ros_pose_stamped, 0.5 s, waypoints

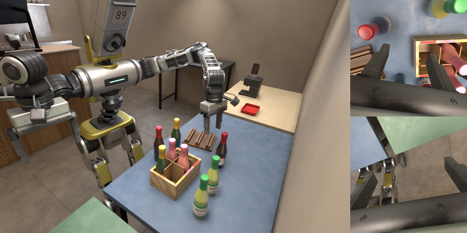R 360 -350 341, 0 0 -100, 0 -100 0, 110. L 526 169 244, 12 -3 -99, -15 -99 1, 60. Base. Camera 847 -430 663, -58 65 -49, 73 68 4
right_pose: {position: {x: 0.3595, y: -0.3499, z: 0.3411}, orientation: {x: 1.000, y: 0.000, z: 0.001, w: 0.000}}
right_gripper: {position: 0.1100}
left_pose: {position: {x: 0.5263, y: 0.1694, z: 0.2435}, orientation: {x: 0.995, y: -0.077, z: 0.062, w: 0.010}}
left_gripper: {position: 0.0601}
base: {forward: 0.0000, left: 0.0000, turn_left: 0.000}

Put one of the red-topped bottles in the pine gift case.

right_pose: {position: {x: 0.3596, y: -0.3500, z: 0.3411}, orientation: {x: 1.000, y: 0.000, z: 0.000, w: 0.000}}
left_pose: {position: {x: 0.5483, y: 0.2484, z: 0.2221}, orientation: {x: 0.997, y: -0.077, z: -0.001, w: 0.001}}
